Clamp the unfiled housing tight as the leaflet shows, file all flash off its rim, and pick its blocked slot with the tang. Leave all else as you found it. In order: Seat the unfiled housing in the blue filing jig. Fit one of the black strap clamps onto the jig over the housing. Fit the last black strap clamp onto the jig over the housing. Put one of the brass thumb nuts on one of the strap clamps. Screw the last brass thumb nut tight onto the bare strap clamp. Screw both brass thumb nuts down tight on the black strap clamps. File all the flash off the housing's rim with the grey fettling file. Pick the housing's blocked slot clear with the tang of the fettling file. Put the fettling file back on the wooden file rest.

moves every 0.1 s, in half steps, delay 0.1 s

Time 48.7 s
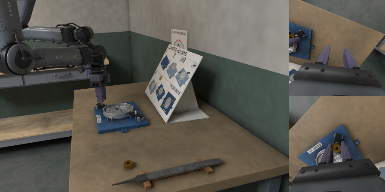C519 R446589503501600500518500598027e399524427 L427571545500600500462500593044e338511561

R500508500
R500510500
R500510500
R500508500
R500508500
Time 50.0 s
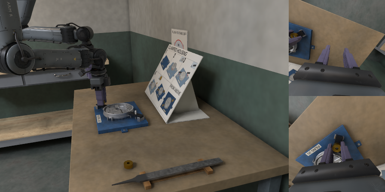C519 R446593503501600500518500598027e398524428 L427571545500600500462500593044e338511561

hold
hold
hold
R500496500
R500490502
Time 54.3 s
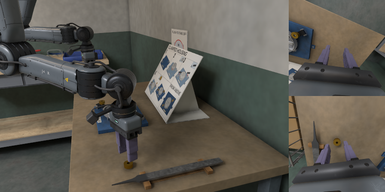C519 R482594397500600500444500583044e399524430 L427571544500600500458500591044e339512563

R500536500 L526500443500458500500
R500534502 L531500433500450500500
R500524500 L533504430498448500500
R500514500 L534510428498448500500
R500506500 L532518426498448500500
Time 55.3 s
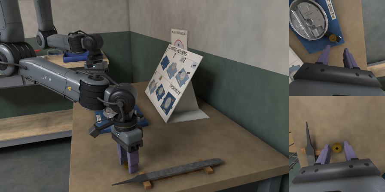C519 R482604397499600500444500583044e400524426 L444579508500600500403500523044e374523564

L509520479500486500500
R500500500500500500460 L503514492500494500500
R500500500500500500460 L502506498
R500500500500500500460
hold
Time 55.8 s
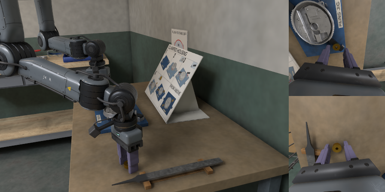C519 R482604397499600500444500583044e400524426 L446584503500600500400500510044e377523558

R500500500500500500460
hold
hold
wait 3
R500492502 L500506500
R499484504500498500500 L502512500
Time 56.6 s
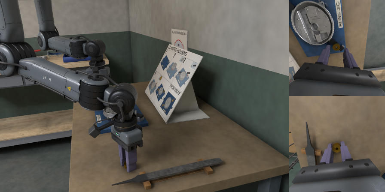C519 R482604397499600500444500583026e400524426 L446584503500600500401500510044e377523558

R500476514500494500500 L502520500
R502468529500490500500 L502526502
R503464553500484500500 L500530502
R503462571500478500500 L500528500
R505466585500472500500 L500520500
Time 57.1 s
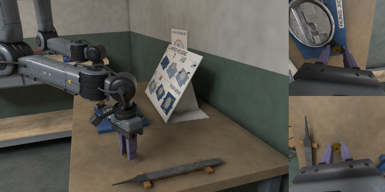C519 R482596404500600500437500578026e398524429 L446590503500600500401500510044e375523556

R506468596500468500500 L502510502500500500470
R505472600502466500500 L502504500
R505474600502466500500
R505480601500466500500 L500500500
R505486601500466500500
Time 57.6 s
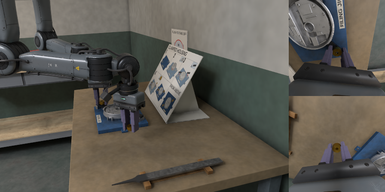C519 R483588430500600500417500556026e394523431 L446593503500600500401500510027e375523554

R507492604502466500500
R507498604502466500500
R505502600500466500500
R506504594500468500500
R504508577502476500500
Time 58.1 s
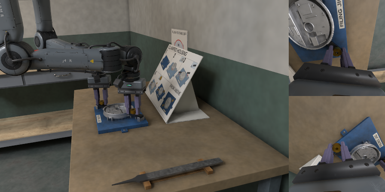C519 R485586459500600499403500525026e401524431 L446593503500600500401500510027e375523554

R503512557502482500500
R502512533500488500500
R502508514
hold
R502500502502500500500
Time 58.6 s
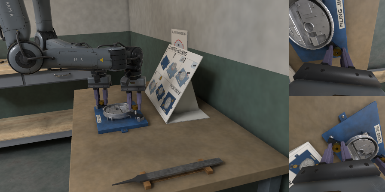C519 R485589472500600499401500510026e407524432 L446593503500600500401500510027e375523554

R502500502
hold
hold
hold
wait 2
R502502498
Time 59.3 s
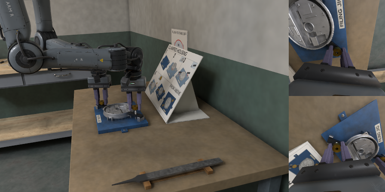C519 R485589473500600500401500510026e407524432 L446593503500600500401500510027e375523554

R502506498
R502508500
R500508502
R500508500
R500508500
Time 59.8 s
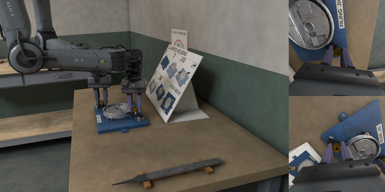C519 R486591472500600500401500510026e407524432 L446593503500600500401500510027e375523554

R500508502
R500510502
R500510500
R500506500
hold
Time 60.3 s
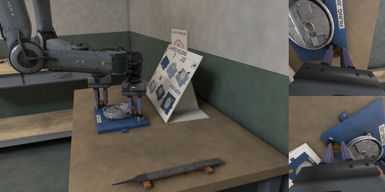C519 R486593472500600500401500510026e408523431 L446593503500600500401500510027e375523554

hold
R500502500500546500500 L502500500500546498500
R500502500500592500500 L502500500500592498500
R500502500500606500500 L502500500500608498500
R500502500500608500500 L502498500500608498500
R500502500500610500500 L502498500500608498500
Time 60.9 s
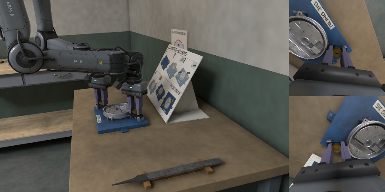C519 R486593472500600500427500568026e406524433 L446593503500600500427500569027e375523557

R500502500500610500500 L502498500500610500500
R500502500500610500500 L502498500498610500500
R500502500500610500500 L502498500498610498500
R500502500500610500500 L502498500500610498500
R500502500500610500500 L502498500500608500500
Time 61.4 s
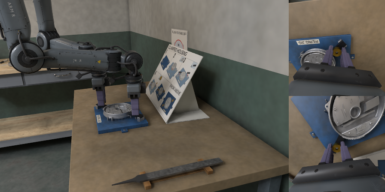C519 R486593472500600500523500597026e406523437 L446593503500600500523500597027e378523558

R500502500500608500500 L502498500500608500500
R500502500500608500500 L502498500500610498500e531500506
R500502500500610500500 L502498500500610498500
R500502500500610500500 L502498500500610500500
R500502500500610500500 L500498500500610500500
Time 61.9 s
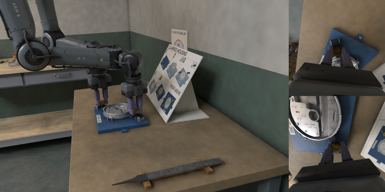C519 R486593472500600500592500540026e407523443 L446593503500600500592500539027e384524559

R500502500500610500500e508492533 L500498500500610498500e552492517
R498502500500608500500e502496514 L500498500500608498500
R498502500500608500500e499498506 L500498500500608500500e544490518
R498502500500608500500e500498502 L500498500500610500500e519494509
R500502500500600500510e500500500 L500498500498602500510e503498504
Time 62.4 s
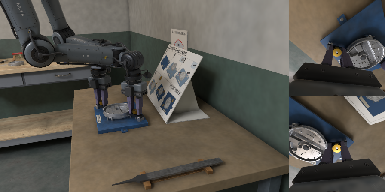C519 R486593472500600500574500432026e409521449 L446593503500600500573500432027e397522563

R500502500500562500507 L500498500500562500507
R500502500500522500500 Le498502500
hold
L500498500500500500500
hold
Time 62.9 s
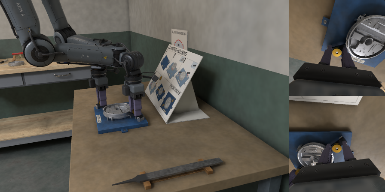C519 R486594472500600500542500409033e409521450 L447593503500600500543500410034e397522562

R500500500500492500500 L500500500500492500500
R500500500500452500500 L500500500500454500500
R500500500500412500500 L500500500500412500500
R498500498500396500500 L498502498500394500500
R500498500500392500500 L500500500500392500500
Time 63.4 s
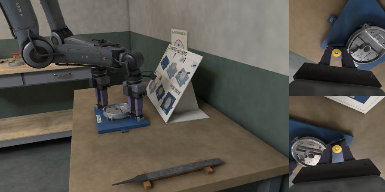C519 R486594472500600499572500430033e408522446 L447593503500600500571500430034e391523560

R500500502502392500500 L500498502500392500500
R500500500502392500500 L500500500500394498500
R500500500500394500500 L500500500500394498500
R502500500500394500500 L502500500500392500500
R500500500502392500500 L500500500500392500500
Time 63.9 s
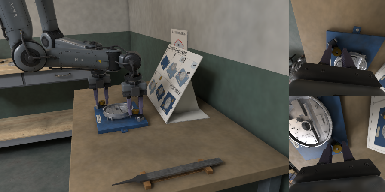C519 R486594472500600499596500527033e406523437 L447593503500600500596500527034e381523559

R498500500502392500500 L500500500500392500500
R500500500500394500500 L500500500500394500500
R502500500500392500500 L500500500500394500500
R502498500500392502500 L500500500500392500500
R500500500500394502500 L500500500500392500500
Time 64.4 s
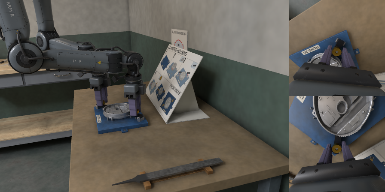C519 R486594473500600499524501597033e406523433 L446593503500600500525500597034e375523557

R500500500502394500500 L502498500500394500500
R500500500502394500500e519498490 L500500500502394500500
R500500500500392500500 L500500500502392500500
R502500500500392500500 L502500500500392500500
R500500500500394502500 L500500500500394500500
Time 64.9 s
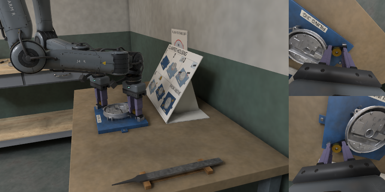C519 R486593472500600499428501569033e411523429 L447593503500600500428500570034e375523555

R500500500500394502500 L498500500500394500500
R500500500500392502500 L502500500502394500500
R500500502502392500500 L500500500502392500500
R500500500502394500500 L500500500500392500500
R500500500500394502500 L500500500500392500500e505498464
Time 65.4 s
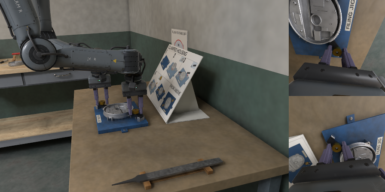C519 R486594473500600500404500473033e420521425 L447593503500600500404500473034e376523548

R500500500500392502500 L500500500502394500500
R502500500500392500500 L502500502502394500500e503494458
R500500498500394500500 L500502498500394500500e500494468
R498500500500402502500 L498502500500400500500e498494466
R500500502502440502500 L500500502500438500500
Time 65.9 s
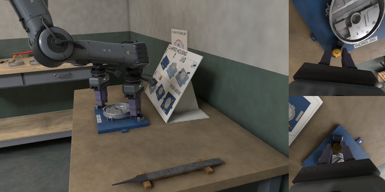C519 R486594472500600499476499403033e435515417 L447593503500600500475500403034e376522537

R500500500502480500500
hold
R498500502500500500481 L500500502502500500480
hold
hold
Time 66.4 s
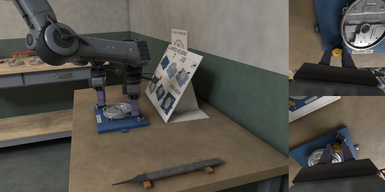C519 R485594472500600500503500400033e438514415 L446593503500600500503500400034e375521533

hold
hold
hold
hold
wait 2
R502500502500548500500 L500500500500548500500
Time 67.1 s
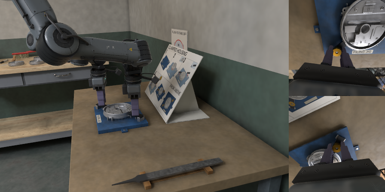C519 R486594472500600500503500400026e438514415 L446593503500600500503500400026e376521533

R502500502500594500500 L500500500500594500500e504510559
R502500502500608500500e452524530 L500500500500606500500
R502500502500610500500 L500500500500608500500
R502500502500610500500 L500500502500610500500
R502500500500610500500 L500500502500610500500
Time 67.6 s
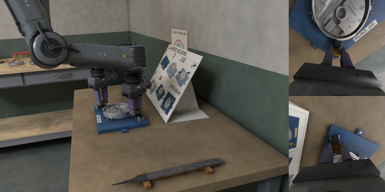C519 R486594472500600500425499434026e429518421 L446593503500600500425500434026e376523545

R500500500500610500500 L502500502500610500500
R500500500500610500500 L502500502500610500500
R500500500500608500500 L502500502500608500500
R500500500500610500500 L502500502500608500500
R500500500500610500500 L502500502500610498500
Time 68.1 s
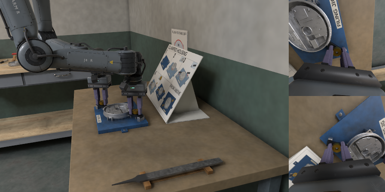C519 R486594472500600500405500531026e416522428 L446593503500600500405500532026e375523553

R500500500500610500500 L502500502500610498500
R498500500500610500500 L502500500500608498500
R498500500500608500500 L502500500500608498500
R498498500500610500500 L502498500500610498500
R498498500500610500500 L502498500500608498500
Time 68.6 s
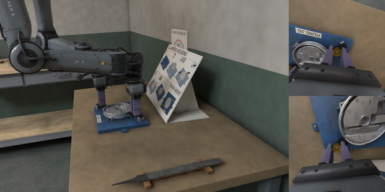C519 R486594472500600500490500600026e407524432 L446593503500600500491500600026e375523557

R498498500500610500500 L502498500500608498500
R498498502500608500500 L502498500500610498500
R498498502500608500500 L502498500500610498500
R498498502500610500500 L502498500500608500500
R498498502500610500500 L502498498500608500500e532500504
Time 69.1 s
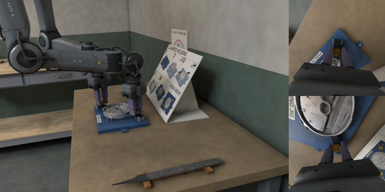C519 R486594472500600500575500567026e405524434 L446593503500600500575500566026e378523558

R500498502500610500500 L502498498498608498500
R500498502500610500500 L502498498498608498500
R500498502500610500500 L502498498500608500500
R500498502500610500500 L500498498500608498500
R500498502500608500500 L500498498500608498500
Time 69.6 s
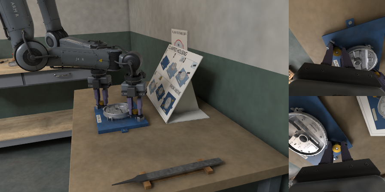C519 R486594472500600499595500468026e406523440 L446593503500600500595500468026e387523559

R500498502500610500500e509494536 L500498498500608500500e552492519
R500498502500602500510 L500498500500600500510e531494512
R500498502500562500507 L500498500500562498507e507500505
R500498502500522500500
L500498500500502500500
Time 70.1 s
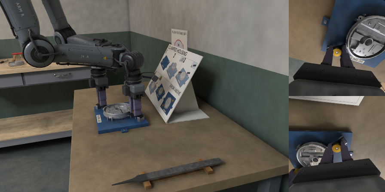C519 R486594472499600499544500410026e409521448 L447593503500600500543500409032e397522563

hold
hold
hold
hold
R500500498500494500500 L500500500500492500500
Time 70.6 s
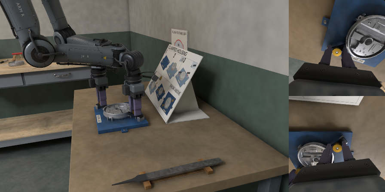C519 R486593473499600499543500410033e409522449 L447593503500600500543500410033e397522562

R500500498500454500500 L500500500500454500500
R500500500500412500500 L500500498498412500500
R498502498500396500500 L498500498498394500500
R500500500502392500500 L500500500500392500500
R502498500502392500500 L500500500502392500500
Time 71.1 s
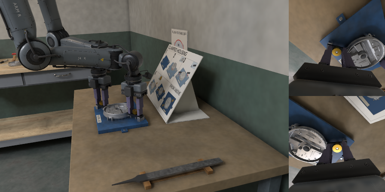C519 R486594473500600499594500466033e407523441 L446593503500600500594500466033e386523559

R500500498502392500500 L500498500500394500500
R500500500502392500500 L500498500500394500500
R500500500500394500500 L500500502500394500500
R500500500500394500500 L502500500500392498500
R500500500502394500500 L500500500502392500500
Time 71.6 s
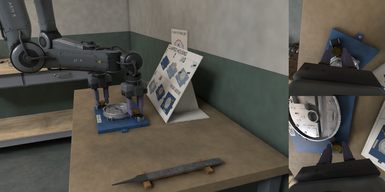C519 R486594472500600499577501564033e406524434 L447593503500600500577500564033e378524558

R500500502502392500500 L500500500500394500500
R500500500500392500500 L500500498500394500500
R502500500500392500500 L500500500500392500500
R502500498500392502500 L500500500500392500500
R500500500500394502500 L500500500500394500500
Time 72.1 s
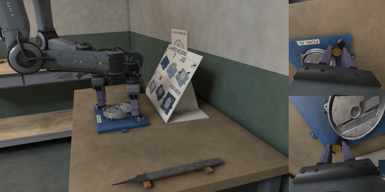C519 R486594472500600499493501600033e406524432 L446593503500600500493500600033e375523557

R500500502502394500500 L500500500502394500500
R500498500502392500500e525496491 L500500500502392500500
R500498500500394500500 L502500500500392500500
R502500498500394500500 L502500500500392500500
R500500500500392502500 L500500500500394500500
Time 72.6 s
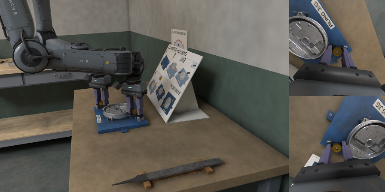C519 R486593472500600500410501544033e412523429 L447593503500600499410500544033e375523553

R500500500500392502500 L500500502502394500500
R500500502500394500500 L500500500502392500500
R500500500500394500500 L502500500500394500500
R500500500500392502500 L500500498500394500500e505498464
R502500502500392502500 L500500500502392500500
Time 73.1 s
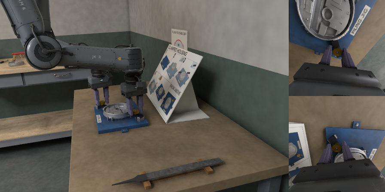C519 R486593472500600499417500444033e424520423 L447593503500600499417500445033e375523545

R500500502502394502500 L500500502502392500500e504494456
R500500498502394502500 L498500500500392500500e500494468
R498500498500400500500 L500500500500400500500e498492467
R500500502500440500500 L502500502500440500500
R500500500500482500500
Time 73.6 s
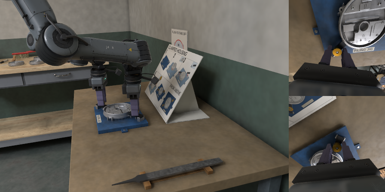C519 R486593472500600499499499400033e438514415 L447593503501600499499499400033e375522534

L498502502502498500500
R500500500500500500480 L500500500502500500481
R502500500
hold
hold
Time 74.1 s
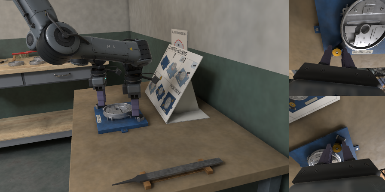C519 R486594472500600499503499400031e439513415 L447593503500600500503500400033e375521533

hold
hold
hold
hold
R500500502502546500500 L500500500500546500500
R500500502502594500500e461522523 L500500500500594500500e506512559
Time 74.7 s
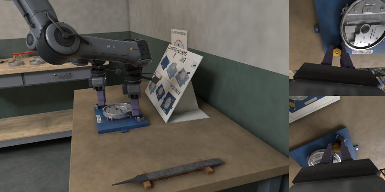C519 R486594472500600499498499400027e439513415 L447593503500600500498500400026e375521533

R500500502502608500500 L500500500500608500500
R500500502502608500500 L500500502500608500500
R500500502500608500500e445522533 L500500502500610500500
R500500502500610500500 L500500502500610500500
R500500502500610498500 L500500502500608500500
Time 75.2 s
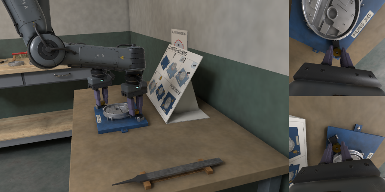C519 R486594472499600499413499451027e426519423 L446593503500600500413500451026e376523547

R500500502500610498500 L502500502500610500500
R500500502502610500500 L502500502500610498500
R500500502502608500500 L502500502500610498500
R500498502500608500500 L502500502500610498500
R500498502500610498500 L502500502500608498500
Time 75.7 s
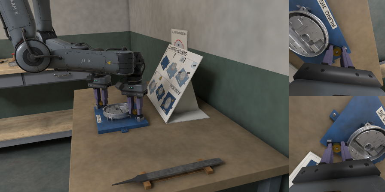C519 R486594472499600499414500550027e414523429 L446593503499600500414500551026e375523554

R500498502500610498500 L502500502500608498500
R500498500500610500500 L502500500500610498500
R500498500500608500500 L504498501500610498500
R500498500500608500500 L504498501500610498500
R500498500500610500500 L504498501498608498500
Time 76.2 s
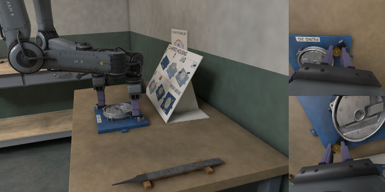C519 R486594472499600500501500600027e407523432 L446593503499600500501500600026e375523557

R500498500500610500500 L504498501498608498500
R500498500498608500500 L502498500500608498500
R500498500498608500500 L502498498500610500500
R500498500500610500500 L502498498500610500500
R500498500500610500500 L502498498500610498500e536500505
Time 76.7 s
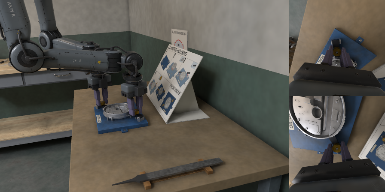C519 R486594472500600500587500550027e405523435 L446593504500600500587500549026e379523558

R500498500500610500500 L502498498498610498500
R500498500500608500500 L502498498498608500500
R500498500500608500500e509496523 L500498498500608498500
R500498500500610500500 L500498498500608498500
R500498500500610500500 L500498498500608500500
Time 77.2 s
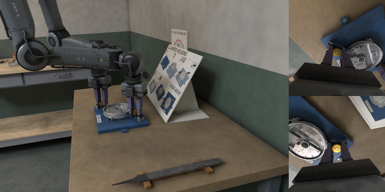C519 R486594472500600500586500449027e407523442 L447593504500600500586500449026e389523560

R500498500500600500510 L500498498500602500510e531494512
R498498500500562500507 L498498500500562498507
R498498500500522500500 L498498500500520500500
hold
R502500498500492500500 L500500498500492500500
